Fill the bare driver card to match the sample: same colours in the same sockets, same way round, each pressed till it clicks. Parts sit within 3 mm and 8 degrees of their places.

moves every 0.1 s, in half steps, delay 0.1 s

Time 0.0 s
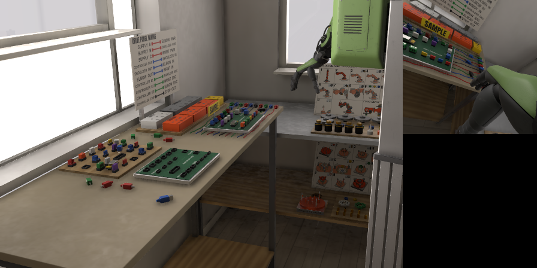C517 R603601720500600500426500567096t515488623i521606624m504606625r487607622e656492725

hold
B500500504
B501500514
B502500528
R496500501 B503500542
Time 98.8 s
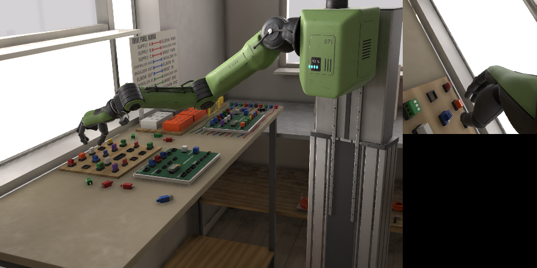C517 R403613608480591536403478504027t515525624i523568625m506568625r490540566e496584638

R461492525481540480500
R466492524482534484500
R468494522483526487500
R475496518486518493500
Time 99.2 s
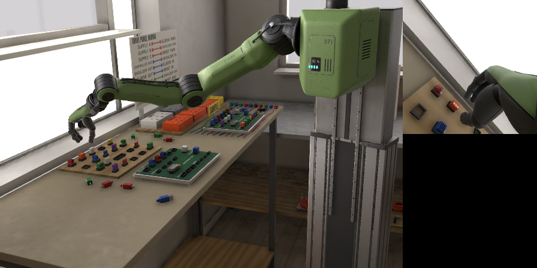C517 R396612612502597525405494532027t515525624i523568625m506568625r490540566e487578623

R480496513489512496500
R488498509493508497500
R493498506496504499500
hold
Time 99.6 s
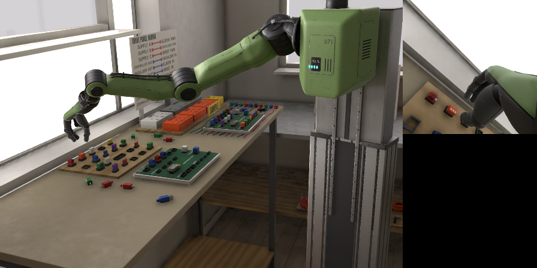C517 R393612614508598518408500540027t515525624i523568625m506568625r490540566e483571618

hold
hold
R500500500
R500510500e500510500
R500526500e500526498
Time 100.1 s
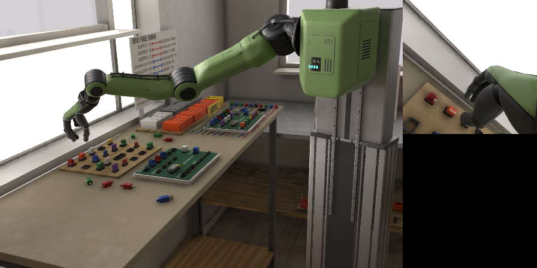C517 R392612615507598518408500540027t515525624i523568625m506568625r490540566e482571618

R500540500e500538498
R500540500e500540500
R500528500e498532500
hold
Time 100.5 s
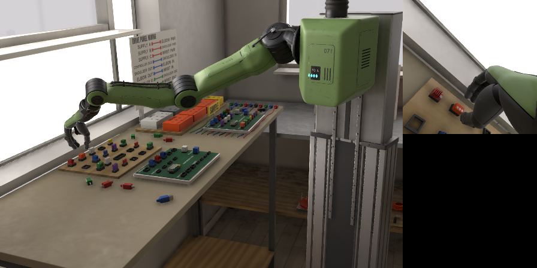C517 R392620615507598518408500540027t515525624i523568625m506568625r490540566e482577618

hold
hold
hold
hold
R500510498
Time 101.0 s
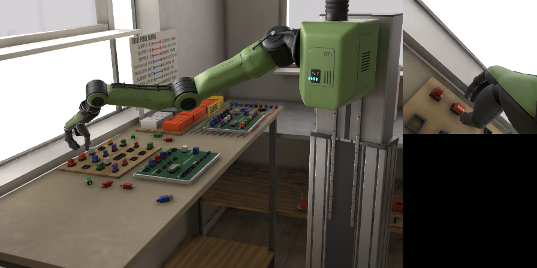C517 R392620615507598518408500540027t515525624i523568625m506568625r490540566e482579618

R500520498
R500526498
R500526500498500500500
R500520500
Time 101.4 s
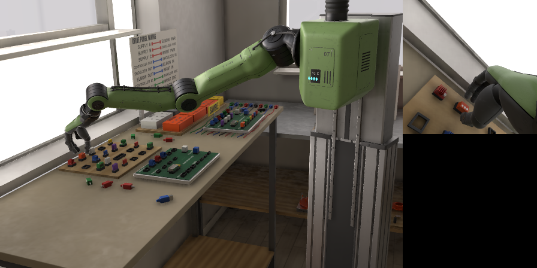C517 R392623614507598517408500540027t515525624i523568625m506568625r490540566e483580617

R500514500
hold
hold
hold
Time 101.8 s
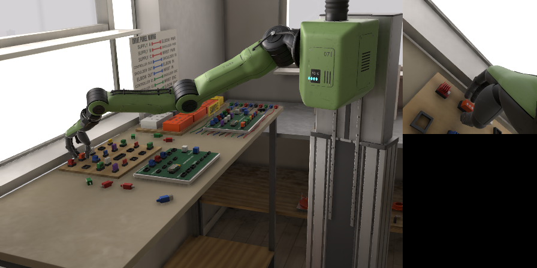C517 R392627614507598517408500540027t515525624i523568625m506568625r490540566e483581617

hold
hold
R502500498
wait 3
R500498500t500505500i500496500m500495500
R498496502502498500500
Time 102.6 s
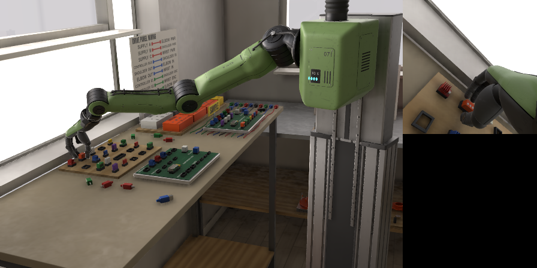C517 R392627614507598517408500540027t515526624i523568625m506568625r490540566e483581617

Ri500496500m500495500
Rt500504500i500496500m500495500
Rt500504500i500496500m500495500
Rt500504500i500496500m500495500
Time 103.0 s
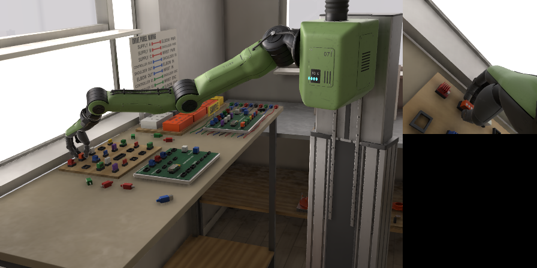C517 R392626614507598517408500539015t515532624i524562625m506561625r490540566e483581617

R502494500t500504500i500496500m500495500
R502488500t500499500i500496500m500499500
R500482500t500502499i500499500m500498499
R500478500t501509497i499498499m500496498r500500499
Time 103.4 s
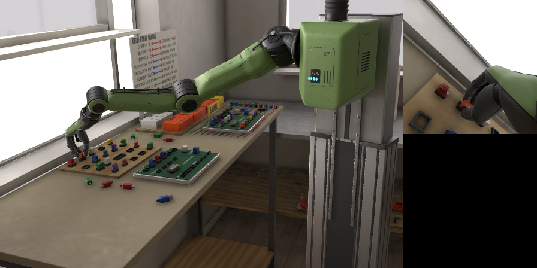C517 R392625614507598518408500539011t515532625i524558626m506558626r490540566e483581617

R502478500503498503500t502516495i499496498m499493497r500500497
R503478497506496507500t502518494i499493497m499491496
R507476496508492510500r500500497
R515472493511488514500r500500497
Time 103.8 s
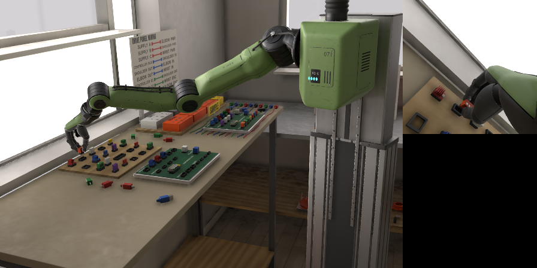C517 R392620614503598520407496537008t515535624i524559625m506557625r490540563e483581619

R527476484516482515500
R539484475518474514500r500500497
R548492469520466518500
R552498466520460518500t501516495r500501497
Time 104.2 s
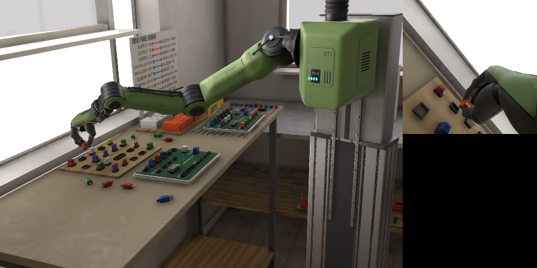C517 R398616611489595531404482522008t515535624i524559625m506557625r490540560e488587628

R552500468520454518500
R550500468520452518500
R550502468520452516500r500501499
R548502469519452512500
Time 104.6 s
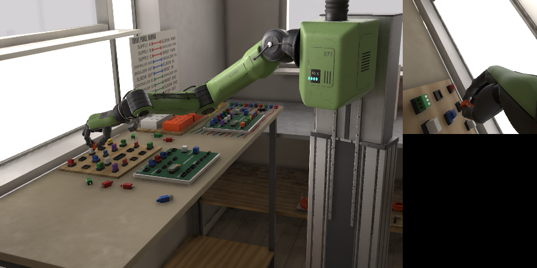C517 R408615605465586537406468486008t515535624i524559625m506557625r490541557e497590644

R546502469521450510500
R544502469523450509500r500501499
R542504470522450507500
R540504468520450506500
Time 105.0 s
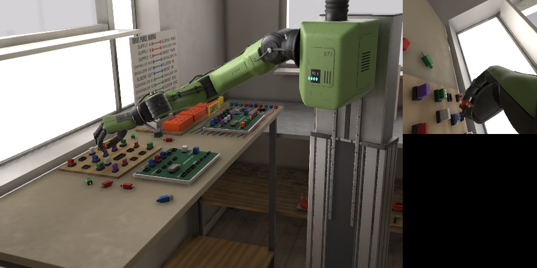C517 R417614599446577534420466450008t515535624i524559625m506557625r490543556e501583657

R537504465519450504500
R535502463519448504500
R532500462519448502500
R530498458516448500500
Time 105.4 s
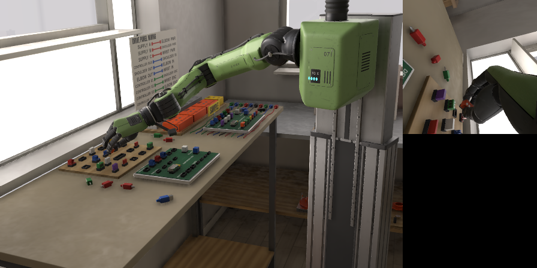C517 R423614591433571522445473421008t515535624i524559625m506557625r490543556e500571665

R527498455512448497500
R524500453509446496500
R526504453508446492500
R531506456506446488500
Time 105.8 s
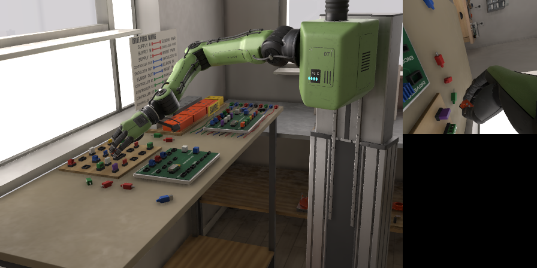C517 R429614581429571502479482404008t515535624i524559625m506557625r490543556e495555665

R536504461503448487500
R538498467501450485500
R539490471499452486500
R543486474499452486500
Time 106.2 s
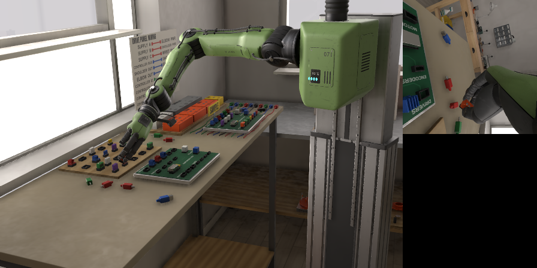C517 R436615573439577479513484402008t515535624i524559625m506557625r490543556e490543662

R549488481500452484500
R555494490503450479500
R563498498507450478500
R569500505509452477500
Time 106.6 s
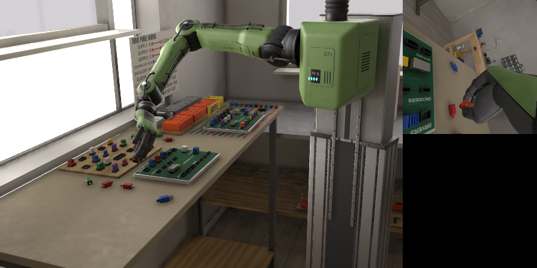C517 R448613569460583462544482412008t515535624i524559625m506557625r490543556e488535657

R573496506514452478500
R573494504518452481500
R571490498521450485500
R569490495524452488500
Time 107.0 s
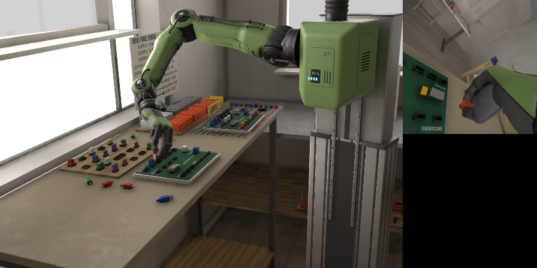C517 R463613569485591462569482430008t515535624i524559625m506557625r490543556e484526648

R563492490525456494500
R554496486524462499500
R544496484521470503500
R534496486515476505500
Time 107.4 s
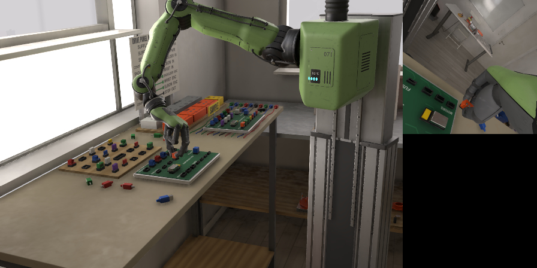C517 R476612568497597476586490451008t515535624i524559625m506557625r490543556e481514630

R522498489509482504500
R511498495505490503500t500516495
R506500499502496502500
R502500500
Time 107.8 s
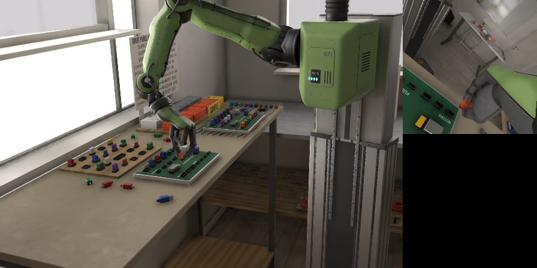C517 R480611566497598482592496460008t515535624i524559625m506557625r490543556e481509620

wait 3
R500500500
R500510500e500510500
R500526500e500528500
R500542500e500540498
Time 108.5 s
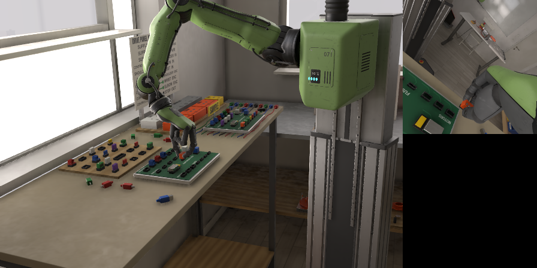C517 R480612566497598482592496460008t515535624i524559625m506557626r490543556e481509619

R500544498e500544498
R500536498e502536500
R502518500
R502504500
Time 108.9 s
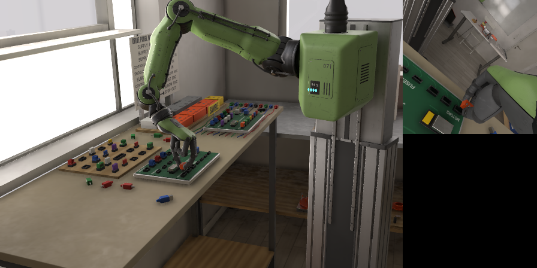C517 R480620566497598482592496460008t515535624i524559625m506557626r490543556e481518619

hold
hold
hold
R498502502500496500500
R497504503498492500500
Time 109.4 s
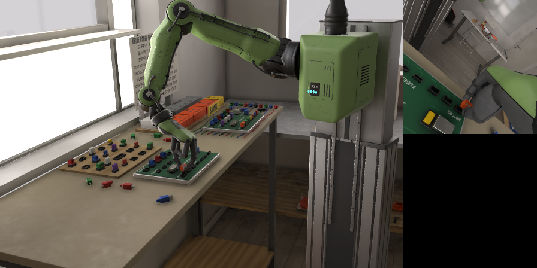C517 R480621566497598482592496460008t515535624i524559625m506557626r490543556e481518619

R497506503
R498506500
R500508500500500502500
R500508500
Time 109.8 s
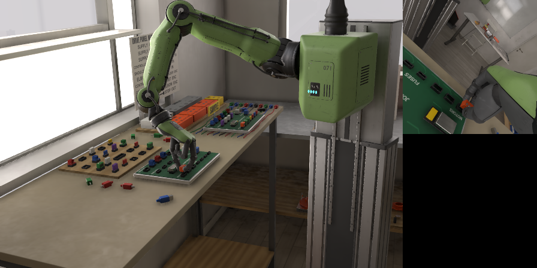C517 R479622566497598481593496463008t515535624i524559625m506557626r490543556e481519619

R500506500
R500504500500500502500
hold
hold
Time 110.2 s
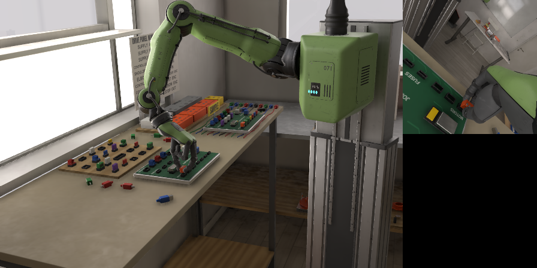C517 R480623566496598481593497463008t515535624i524558625m506557625r490543556e481519618

R498508500t501519493i498491497m500490495
R498514502501500504500t502521492m500489495
R498520502i498490497
R498522502501500504500
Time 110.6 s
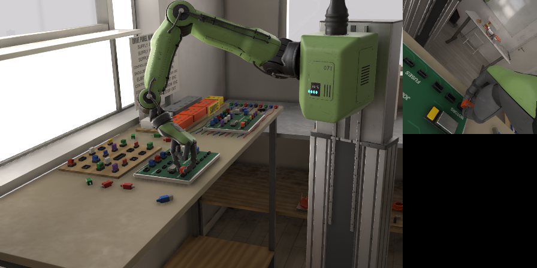C517 R480623566494598481593498463007t515535624i523558625m507557625r490543556e480519618

R497520503m498489495
Rt503521492
R497514503500502502500
hold
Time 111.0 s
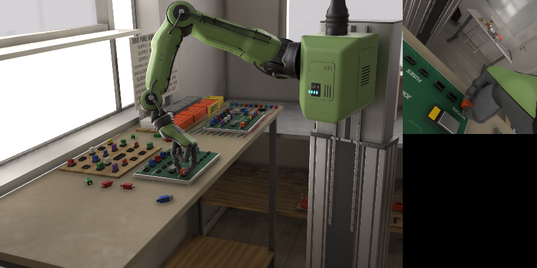C517 R480625566493598481593500464007t514535624i523558625m506557625r490543556e480520617

hold
R496508501500500498500t502516494i499493497m500492496
R498502500t501506498i500498499m500497499
R498498500499500496500t500499500i500501500m500501500
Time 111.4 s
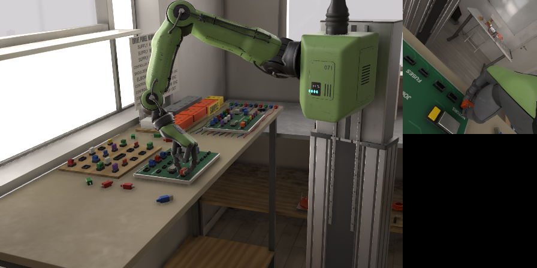C517 R480625566492598481593500463007t514535624i523558625m506557625r490543556e480519617

R498492500499500494500t500498500i500502500m500502500
R497482503496504491500t500497500i500503500m500503500
R493472506489508488500t500496500i500504500m500503500
R483472514485516487500t500495500i500506500m500506500r500498504
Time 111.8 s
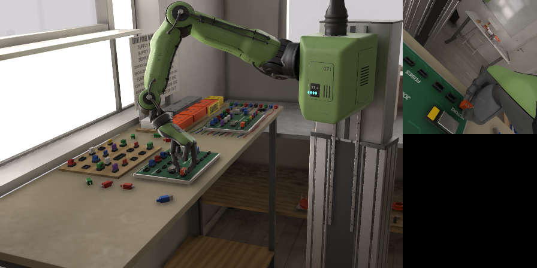C517 R479623566496598480593496463013t514533624i523561625m506560625r490543556e481520619

R468478522480524486500i500504500r500497506
R449488520478536493500r500498508
R437496512473544500500
R432502499476546510500r500500504
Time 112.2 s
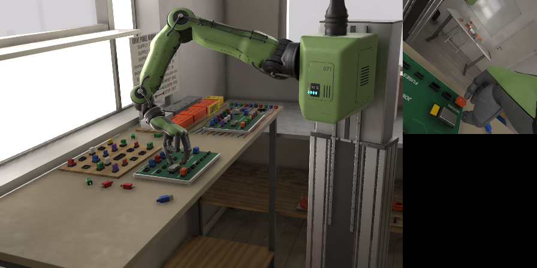C517 R473618569500594467584483449023t514528624i523566625m506566625r490540562e481526635

R431504487477546517500
R434504478483546522500
R435502478487546525500
R440502481492544526500
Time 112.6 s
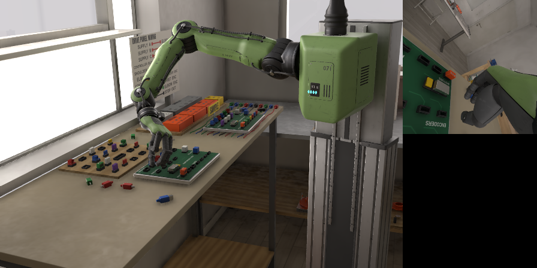C517 R458618567478587456566480427023t514528624i523566625m506566625r490540566e485537650

R446502488494544528500
R450504495497542525500
R456504504499542525500
R462506513501542522500
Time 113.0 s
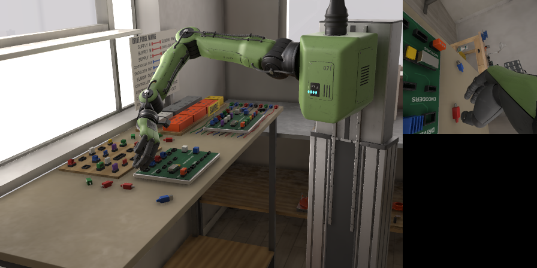C517 R445619565450579464543487411023t514528624i523566625m506566625r490540566e487542655

R466506520503542522500
R469504527504542520500
R473502535504544518500
R477502542504546516500
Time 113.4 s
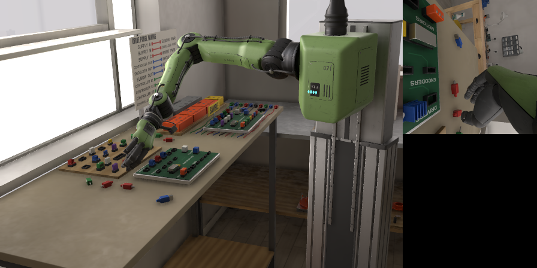C517 R437619570431570484516493402023t514528624i523566625m506566625r490540566e489548659

R480500550505546515500
R482496555503548514500
R485496561501550512500
R488496566498554509500
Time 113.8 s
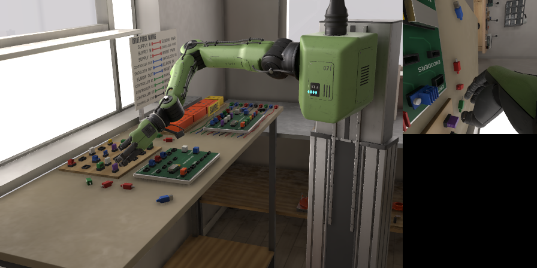C517 R432619580423563510484495401023t514528624i523566625m506566625r490540566e491555662

R487496569495554505500
R482496564489554505500
R478498558484554504500
R475500553482554502500
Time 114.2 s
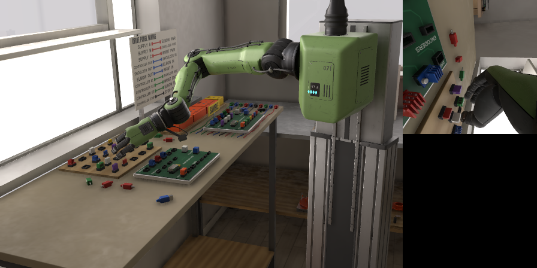C517 R429618595429560536449490415023t514528624i523566625m506566625r490540566e495564665

R469496546480552501500
R464494539478550501500
R457492538477550499500
R453492537477550499500
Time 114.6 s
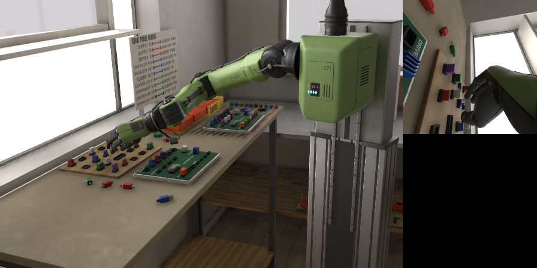C517 R424619605445567550421479442023t514528624i523566625m506566625r490540566e500584663

R451492538477550497500
R449492538478550495500
R448492541478550493500
R448494541479548490500
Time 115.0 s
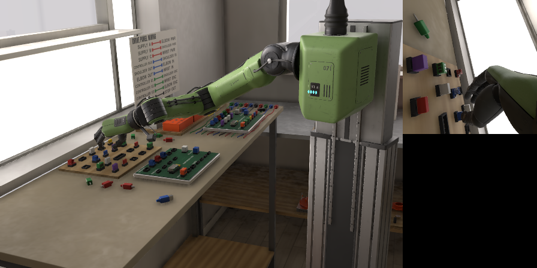C517 R415619612467577554406475477023t514528624i523566625m506566625r490540566e498595652

R448494542479548488500
R449494544479546488500
R449496546477542489500
R454498543479534488500
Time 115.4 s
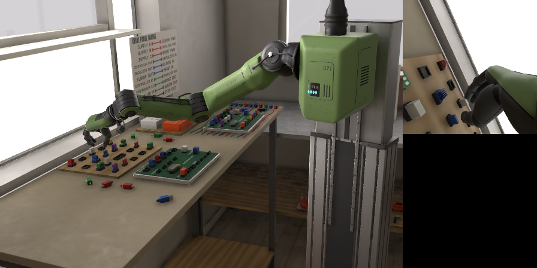C517 R405618620492587548402483514023t514528624i523566625m506566625r490540566e491596638

R461502537481526490500
R473508527486518491500
R485514516490512492500
R495514507492508494500
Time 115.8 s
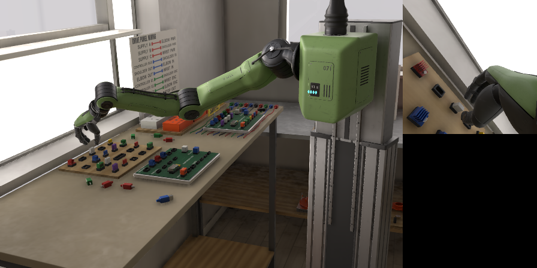C517 R398620626509593536407495536023t514528624i523566625m506566625r490540566e484590628

R498510502495504497500
R500504500498502498500
R500502502
hold
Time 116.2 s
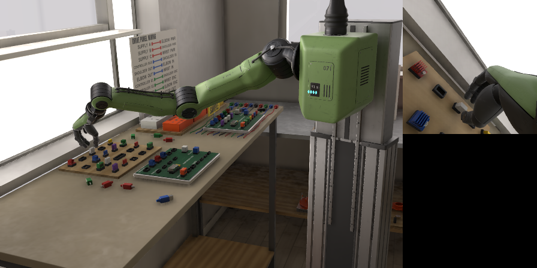C517 R397622627514594532408500540023t514528624i523566625m506566625r490540566e483588625

hold
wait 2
R500514500500498500500t501504500i500497500m500495500
R500528500
R502524500502498500500t500504500i500497500m500495499
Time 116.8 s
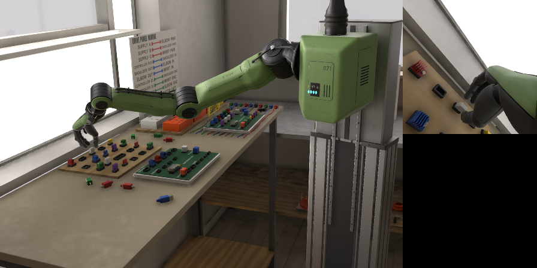C517 R397623627514594532408500539022t515528624i523565625m506565626r490540566e483588625

Rt500504500i500497500m500495499
Ri500497500m500495500
Rt500504500i500496500
R500500498t500504500i500496500m500496500
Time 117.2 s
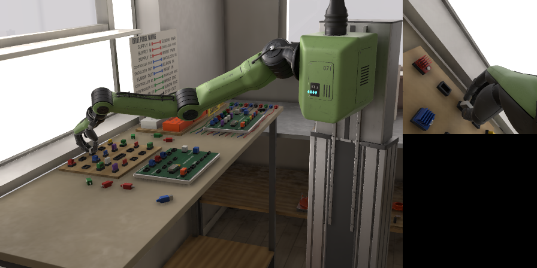C517 R397626627514594533408500538011t515534624i523561625m506558625r490540566e484590625

Rt500504500i500496500m500495500
Rt500499500i500496500m501500500
Rt500504499i500499500m500499499
R500496500t501511496i499497498m500496497r500501498
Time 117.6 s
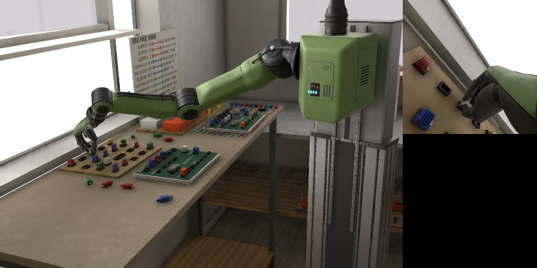C517 R397626627513594532408500538006t515535625i524557625m506556626r490540566e484589625

R500484500t502518494i499495498m499492496r500500497e500482500
R500464500t502517494i499494497m499492496r500500497e500464500
R500450500i499493497r500500497e500454500
R502446500m499491496r500500497e498456500
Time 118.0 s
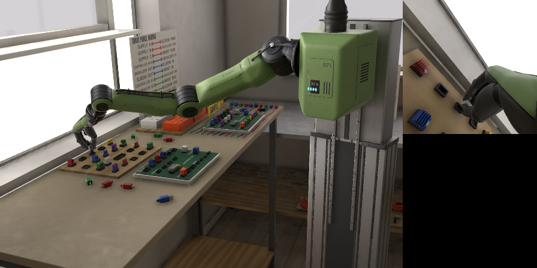C517 R397622627514594533408500538004t515537624i524558625m506556625r490540563e484586625

R500454500r500500497e500458500
R500462500i499493498r500501497e500460500
R500474500e502464500
Rm500492496r500501497e502480500
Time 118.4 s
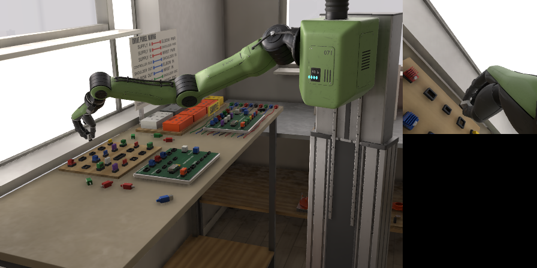C517 R397613627514594533408500538004t515537624i524557625m505555625r490541559e483577625

hold
R500500498500500500500
Rr500501499
hold
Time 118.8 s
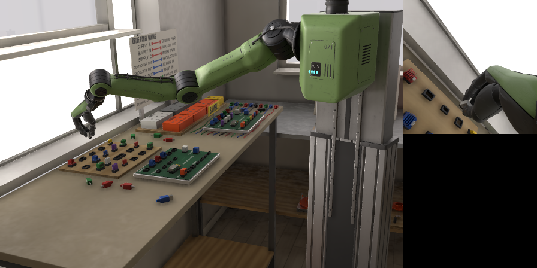C517 R397611627514594533408500538004t515537624i524557625m506555625r490542556e484575625

R504498499
R507500496504496501500
R510502492507492503500
R516502488511486504500
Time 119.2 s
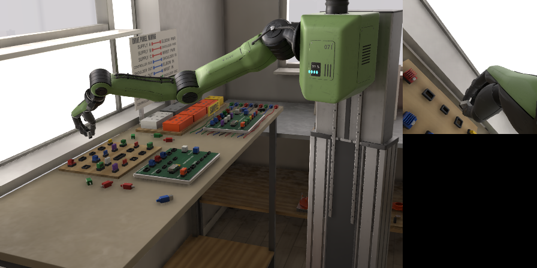C517 R398611627513593534407499537004t515537624i524557625m506555625r490543556e484575626

R523500483514480507500
R532502478519472510500
R535504476521464512500
R535504476523458513500
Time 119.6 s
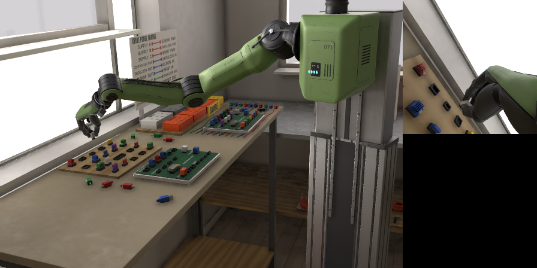C517 R402611624503590544403491524004t515537624i524557625m506555625r490543556e489581632

R537504473523454511500
R535504474521454512500
R535506474521452510500
R535506474522452507500
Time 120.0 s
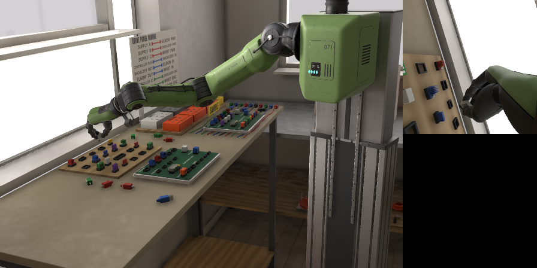C517 R409612619479580555402481490004t515537624i524557625m506555625r490543556e496583646

R535506474522452505500
R533506474521452503500
R531506475523452501500
R526508471522452499500
